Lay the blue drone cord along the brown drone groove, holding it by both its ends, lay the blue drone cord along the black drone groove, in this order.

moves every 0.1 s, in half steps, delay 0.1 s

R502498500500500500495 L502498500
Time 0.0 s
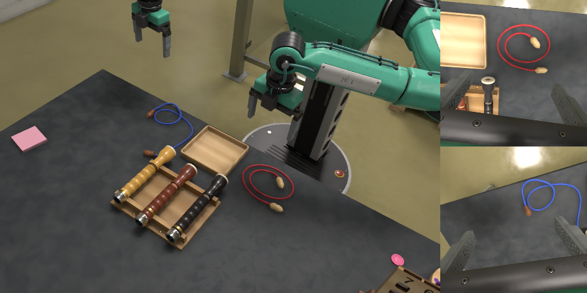C546 R461665509500600500576500435110e460623601 L544667429500600500576500436110e636623416

R502502494500498500500 L498498502500502500500
R503510486500494500473 L492498504498504502495
R501546472500488500500 L470504507496514504500
R498592458500484500467 L439512513494528508486
R496628450500480500500 L409528520492540510500
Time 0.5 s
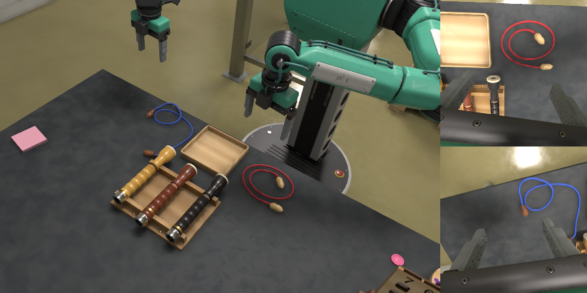C546 R461672504500600500580500440067e460625599 L539667430498600498571501430094e633623416

R496640448500478500488 L389546523489548514486
R498626456500482502500 L379562527489552518500e412530532
R501594468500486502500e504534458 L377568529489554520487e416538540
R503554482 L377570531491554520500e414544544
L376570533495554522486e418546548
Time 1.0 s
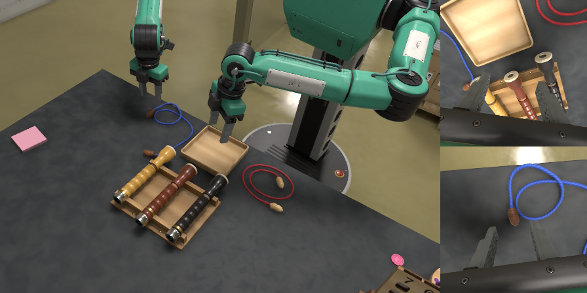C546 R459703493500600501588500453045e461637586 L508682437483598494533500406064e612630424

R502502500 L376570533497556522500
L376570533497556522495
L387566531499550520500
L405558526501542518500
L435542519501530514500
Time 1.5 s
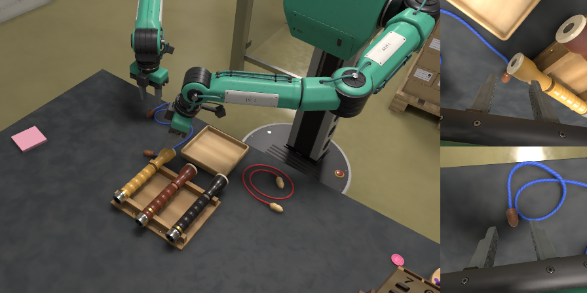C546 R459704493500600500588500453045e461638585 L476700445466594505486501401045e591643439

L466524510500516508500
L488508503500506506500
hold
hold
hold
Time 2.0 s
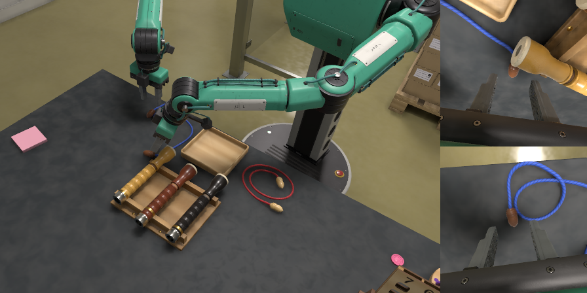C546 R459704493500600500588500453045e461638585 L469705447462592510475500403045e583648448

hold
hold
hold
R506496500 L506496500
R506494500
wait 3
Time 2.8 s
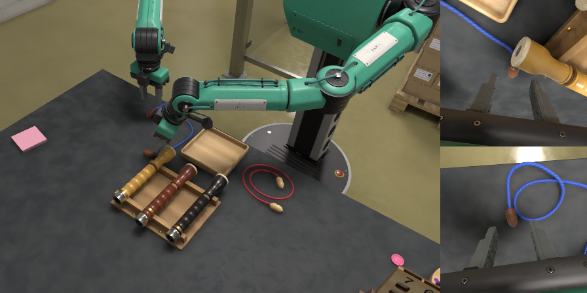C546 R460704493500600500588500453045e461638585 L469705447462592510475500403045e584648447

R498506498500500500494 L498504502500500500496
R496516496500500500488 L494512504500500500493
R494530496 L488526505
R494540496 L484538505
R498546498 L484544505
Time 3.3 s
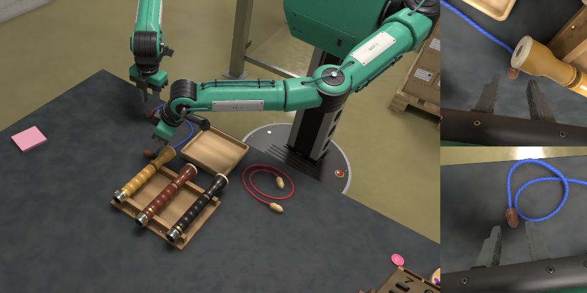C546 R458707492500600500588500453033e461639584 L467708447462592510475500403038e581649450

R502544500 L484542505
R504534502 L490532506
R504522502 L496520506
R504508500 L502508502
hold
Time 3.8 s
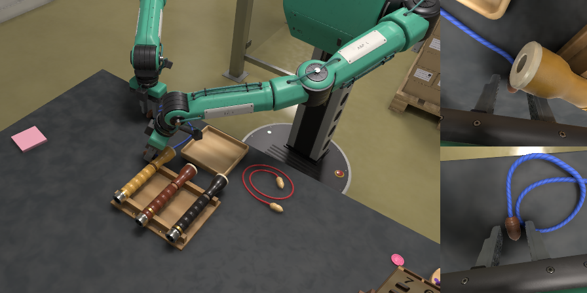C546 R458718492500600500588500453033e462644583 L463718449462592510475500403038e575653461

R502498500
hold
R502498500500502500467 L504496502500502500462
hold
L504496502500500500500
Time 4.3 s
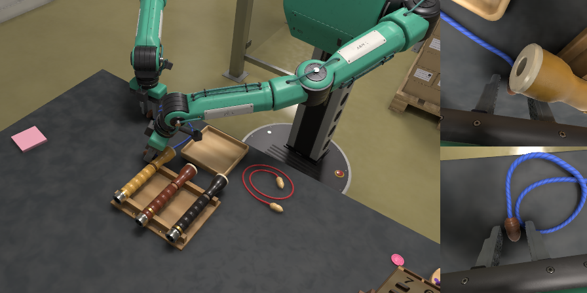C546 R458718492500600500588500453024e462644583 L463719448462592510475500403027e575653461

hold
hold
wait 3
L506496502
hold
hold
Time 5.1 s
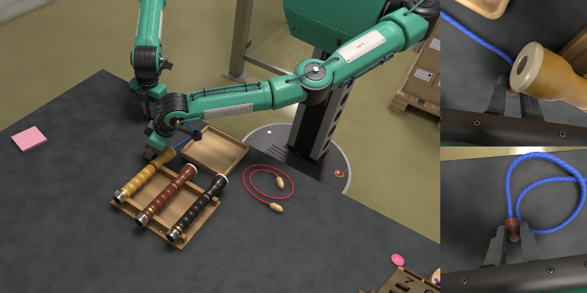C546 R458718491500600500588500453018e462644583 L462719449462592510475500403018e574653462

hold
R502494502 L506484500
R502490502 L506472502
R500478502 L510452506e507476478
R496466502 L513436513
R488448503498506500500 L525426519500496500500
